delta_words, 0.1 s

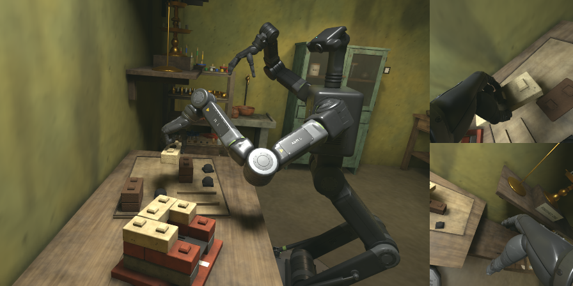R 138 84 1376, 0 100 0, -97 0 22, 96, tips 15 -12 123, 21 106 124, 4 106 125, -13 107 122, -28 104 102. L -130 351 962, 0 100 0, 100 0 -3, 34, tips 15 -12 125, 14 -78 126, 7 -45 63, -10 -43 56, -22 -41 51. Base. Camera 1324, 2 31 95, 100 -8 0

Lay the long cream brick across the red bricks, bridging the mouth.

R right 0t500500500 L right 16 up 13 near 56 cw 2 close 15t501477496i503522495m500500500r500500500l501501501 B500500500
